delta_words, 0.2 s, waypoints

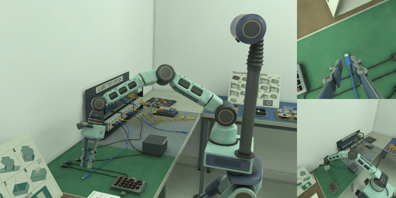R -277 664 1248, -17 93 -33, -89 0 46, 25. Base. Camera 1536, 0 27 96, 100 -2 0

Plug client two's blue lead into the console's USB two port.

R right 2 down 38 away 2 tipaway 0 B500500500
